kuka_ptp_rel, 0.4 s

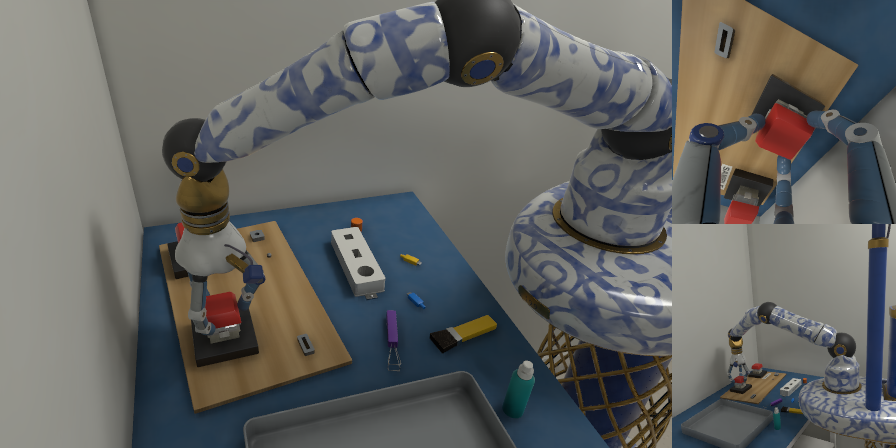R joints 0 61 -30 67 30 59 -23, 628 -168 78, 0 -1 -100, 99 -17 0, 57, tips 0 -33 146, 33 19 147, -34 19 147. Torso joints 592. Base. Camera 727 391 601, -38 -73 -57, -89 45 1

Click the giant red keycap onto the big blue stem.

PTP_REL {A1 -0.12, A2 -0.37, A3 -0.03, A4 0.39, A5 -0.08, A6 -0.02, A7 -0.03}
GRIP(79.7)
SET_thumb({thumb_x 0.0, thumb_y -15.5, thumb_z 0.2})
SET_index({index_x 10.6, index_y 6.3, index_z 0.2})
SET_middle({middle_x -10.1, middle_y 6.0, middle_z 0.2})
